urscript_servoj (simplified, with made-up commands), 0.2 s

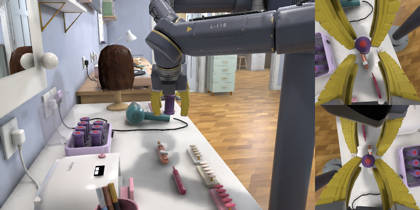R joints 92 19 -111 101 -117 52 -171, 593 58 181, 19 41 -89, 91 -42 0, 32. L joints 71 33 -81 81 131 -89 -46, 610 105 156, -23 -48 -85, -91 42 0, 57. Camera 893 813 369, -31 -92 -25, -95 32 -1
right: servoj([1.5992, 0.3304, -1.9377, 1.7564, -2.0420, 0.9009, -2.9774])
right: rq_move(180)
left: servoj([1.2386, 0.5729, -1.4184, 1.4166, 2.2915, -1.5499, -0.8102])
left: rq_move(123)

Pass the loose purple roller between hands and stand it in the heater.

right: servoj([1.6006, 0.3830, -1.9462, 1.7708, -2.0456, 0.8936, -2.9769])
right: rq_move(194)
left: servoj([1.2467, 0.6236, -1.4044, 1.4037, 2.3371, -1.5975, -0.8479])
left: rq_move(125)
